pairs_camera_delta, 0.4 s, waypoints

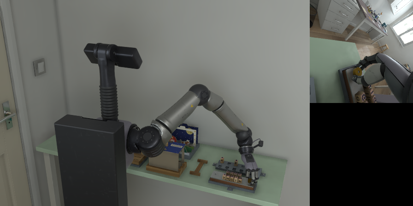R 419 335 1538, 2 93 36, 11 36 -93, 24, tips 12 20 105, 21 56 106, 5 57 105, -8 36 47. Base. Camera 917, -1 -93 -36

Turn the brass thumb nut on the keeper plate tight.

position x=+1 y=+0 z=+0 rotation rx=-0.9 ry=-52.4 rz=-20.4 grip=+12 thumb thumb_x=+0 thumb_y=-5 thumb_z=+0 index index_x=-1 index_y=+8 index_z=+0 middle middle_x=+0 middle_y=+7 middle_z=+0 ring ring_x=+0 ring_y=-2 ring_z=+6 | base forward=+0 left=+0 turn_left=+0.0
